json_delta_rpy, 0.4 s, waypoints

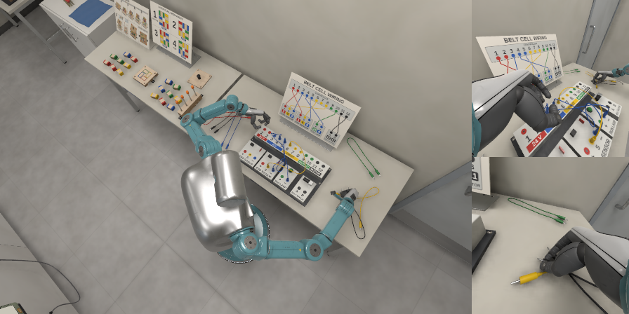R 668 -132 834, -3 42 -91, 100 7 0, 0, tips 17 35 125, 16 57 125, 7 44 68. L 377 321 1062, 6 -70 -71, -100 -9 0, 9, tips 18 -30 106, 18 -64 108, 6 -44 74. Base. Camera 134 -380 2387, 3 41 -91, 93 -35 -13

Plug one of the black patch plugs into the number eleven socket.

{"right": {"position": {"x": -1.0, "y": 0.2, "z": 7.0}, "rotation": {"roll": 0.1, "pitch": -0.3, "yaw": 0.0}, "thumb": {"thumb_x": -1.0, "thumb_y": 10.0, "thumb_z": -3.0}, "index": {"index_x": 1.0, "index_y": -8.0, "index_z": -3.0}, "middle": {"middle_x": 0.0, "middle_y": 0.1, "middle_z": -5.0}}, "left": {"position": {"x": 0.8, "y": 0.0, "z": 0.0}, "rotation": {"roll": 0.0, "pitch": 0.1, "yaw": 0.0}, "grip": 0.09, "thumb": {"thumb_x": 0.0, "thumb_y": -0.3, "thumb_z": -0.5}, "index": {"index_x": 0.0, "index_y": -0.2, "index_z": 0.0}, "middle": {"middle_x": 0.0, "middle_y": -0.2, "middle_z": 0.1}}, "base": {"forward": -0.1, "left": 0.3, "turn_left": 0.0}}
